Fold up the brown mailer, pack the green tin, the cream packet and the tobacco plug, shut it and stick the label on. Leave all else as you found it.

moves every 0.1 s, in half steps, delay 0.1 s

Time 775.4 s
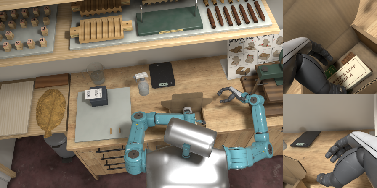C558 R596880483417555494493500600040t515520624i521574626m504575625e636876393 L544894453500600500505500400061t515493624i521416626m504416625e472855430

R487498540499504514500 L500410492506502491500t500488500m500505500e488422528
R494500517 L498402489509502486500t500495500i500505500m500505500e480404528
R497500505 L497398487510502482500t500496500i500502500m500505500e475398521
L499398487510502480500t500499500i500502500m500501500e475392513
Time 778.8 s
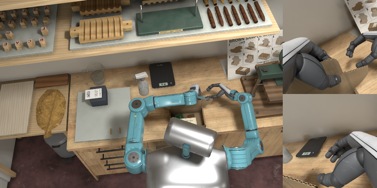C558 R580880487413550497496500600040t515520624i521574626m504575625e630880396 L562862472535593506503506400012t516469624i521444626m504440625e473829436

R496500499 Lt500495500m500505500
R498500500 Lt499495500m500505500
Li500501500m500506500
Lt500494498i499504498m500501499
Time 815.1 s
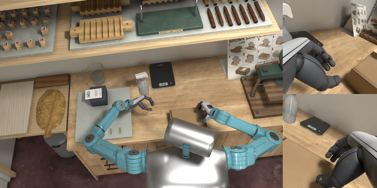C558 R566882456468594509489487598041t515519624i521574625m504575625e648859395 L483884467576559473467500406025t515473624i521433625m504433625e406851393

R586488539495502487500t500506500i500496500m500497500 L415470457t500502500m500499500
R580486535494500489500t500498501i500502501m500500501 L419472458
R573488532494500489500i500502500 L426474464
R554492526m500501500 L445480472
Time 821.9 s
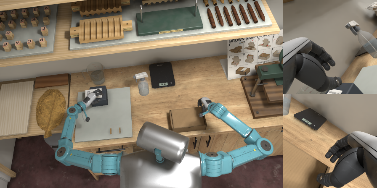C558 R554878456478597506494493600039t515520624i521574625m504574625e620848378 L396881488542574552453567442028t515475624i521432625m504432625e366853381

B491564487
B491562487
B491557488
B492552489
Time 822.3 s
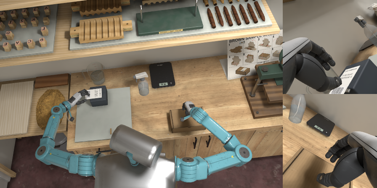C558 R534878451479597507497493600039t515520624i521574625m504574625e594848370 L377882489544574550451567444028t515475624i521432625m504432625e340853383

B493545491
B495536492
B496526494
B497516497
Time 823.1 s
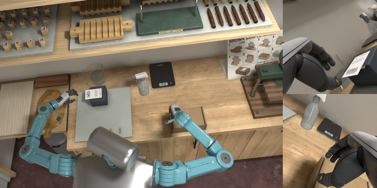C558 R519878448479597507500493600039t515520624i521574625m504574625e577848366 L363881490545574549450567445028t515475624i521432625m504432625e323853385

hold
hold
hold
hold
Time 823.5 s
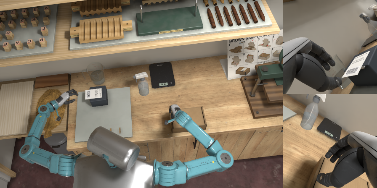C558 R519878448479597507500493600039t515520624i521574625m504574625e576848366 L363881490545574549450567445028t515475624i521432625m504432625e323853385

L502506500503500497500
L506512501508500491500
L514524503515500485500
L518532504523498480500
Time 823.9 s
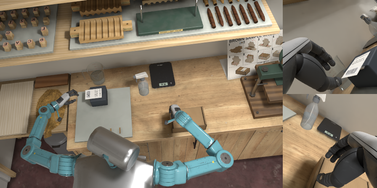C558 R519878448479597507500493600039t515520624i521574625m504574625e576848366 L364883491550568553454573449028t515475624i521432625m504432625e325859385

L519540506527498477500
L521540508527498477500
L522534513520498482500
L523526517513498488500
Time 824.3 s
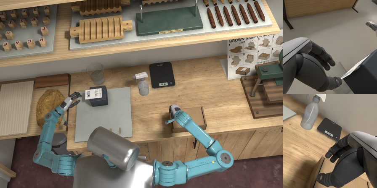C558 R519878448479597507500493600039t515520624i521574625m504574625e576848366 L369891493558550565467587463028t515475624i521432625m504432625e337874386

L524518523508500493500
L525512526505500497500
L523510525502500498500
L522510523
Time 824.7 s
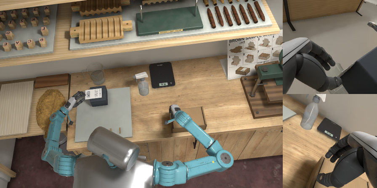C558 R519878448479597507500493600039t515520624i521574625m504574625e576848366 L374894499560544567470590467028t515475624i521432625m504432625e344877393

L515506517500500498500
L510504510
L505502505
hold
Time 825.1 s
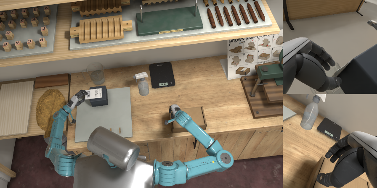C558 R519878448479597507500493600039t515520624i521574625m504574625e576848366 L376895501560544567471590467028t515475624i521432625m504432625e347877396

hold
Lt500497500i500503500m500502500
Lt500495500i500505500m500505500
Lt500495500i500505500
Lt500495500i500506500m500505500
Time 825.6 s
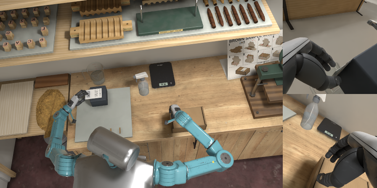C558 R519878448479597507500493600039t515520624i521574625m504574625e576848366 L376895501560544567471590467020t515471624i521436626m504436625e347877396

Lt500496500i500506500m500505500
Lt500496500i500506500m500505500
Lt500496500i500506500m500505500
Lt500496500i500506500m500505500
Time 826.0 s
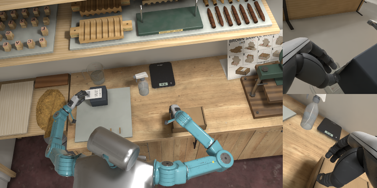C558 R519878448479597507500493600039t515520624i521574625m504574625e576848366 L376895501560544567471590467008t515466624i521443626m504442625e347877396

Lt500495500i500506500m500505500
Lt500495500m500505500
Lt500495500i500503499m500505500
Lt500498499i500505498m500501499
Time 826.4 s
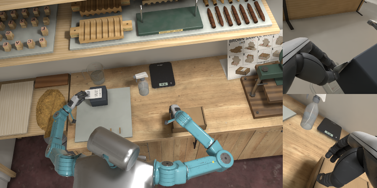C558 R519878448479597507500493600039t515520624i521574625m504574625e576848366 L376895501560544567471590467000t515462625i521448626m504447626e347877396

Lt501492497i500507497m500501498
Lt501487495i499509497m500503498
Lt501486495i499509497
Li499510496
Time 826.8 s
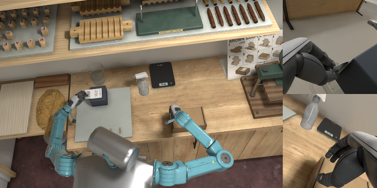C558 R519878448479597507500493600039t515520624i521574625m504574625e576848366 L376894501560544567471590467000t515461624i521449626m504447625e347877396

hold
Lm501503498
hold
hold
L498498500502500500500
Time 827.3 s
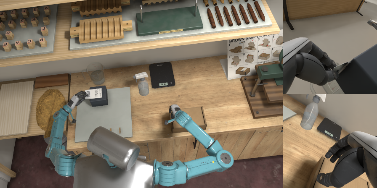C558 R519878448479597507500493600039t515520624i521574625m504574625e576848366 L376894501560544567471590467000t515461624i522450626m505447625e347877396

L498492500502500498500
L498480500505500497500
L498472498505500495500
L497466497508500493500
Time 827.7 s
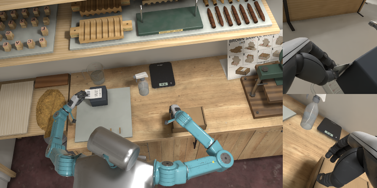C558 R519878448479597507500493600039t515520624i521574625m504574625e576848366 L376892501561541568472591470000t515460624i522450625m505447625e347877395

L495464495510500492500
L491458492510500492500
L489450485510500490500
L482446480510500490500
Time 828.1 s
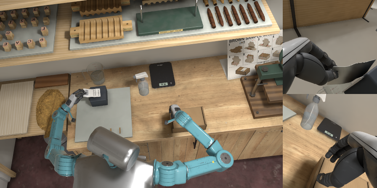C558 R519878448479597507500493600039t515520624i521574625m504574625e576848366 L375882499563532571479595476000t515460624i522450625m505447625e345877393

L480448477510500492500t503489496
L483460482508500493500
L488474487505500495500
hold
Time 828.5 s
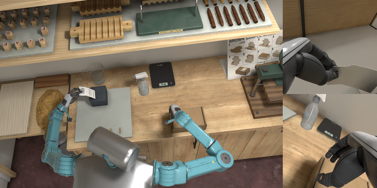C558 R519878448479597507500493600039t515520624i521574625m504574625e576848366 L371873495564525572483597481000t515460624i522450625m505447625e341877389

hold
hold
hold
hold
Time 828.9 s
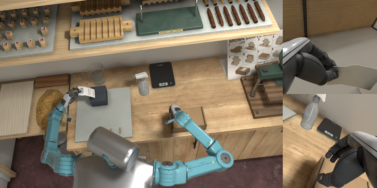C558 R519878448479597507500493600039t515520624i521574625m504574625e576848366 L371872495564524572484597482000t515460624i522450625m505447625e341877389

B500498501
B498494503
B496487507
B495480510
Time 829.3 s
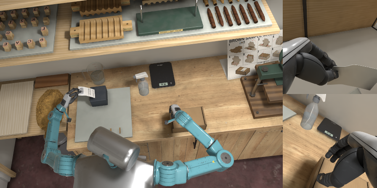C558 R519878448479597507499493600039t515520624i521574625m504574625e579848366 L371873494564524573484597482000t515460624i522450625m505447625e344877386

B493473513
B491467517
B490462520
B489457523
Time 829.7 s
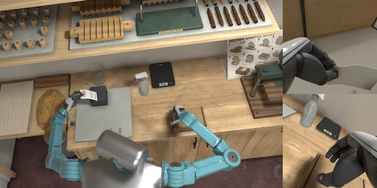C558 R527878447479597506495493600039t515520624i521574625m504574625e591848368 L377873486561524576485597481000t515460624i522450625m505447625e355877376

B488451525
L502498500 B487446528
B486443530
B485439532
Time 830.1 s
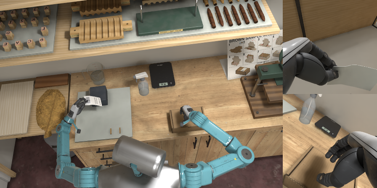C558 R540878445478597504487493599039t515520624i521574625m504574625e611848372 L387872472554524580486597480000t515460624i522450625m505447625e375877360

B484436533
Lt504489496 B483434534
B483433535
B483432535
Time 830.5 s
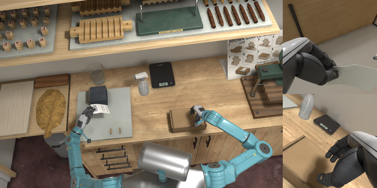C558 R557878444478597502476493597039t515520624i521574625m504574625e635848379 L402872455546524586488597479000t516460624i522450625m505447625e402877343

B484431535
B484431536
B484433535
B484435534
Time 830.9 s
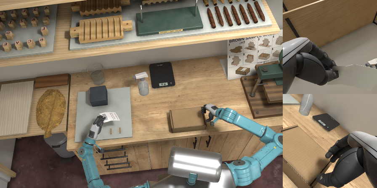C558 R574878446478597499466493594039t515520624i521574625m504574625e659848390 L419872440536524590491597477000t516460624i522450625m505447625e431877328

B484437533
B485440531
B486444529
B487448527
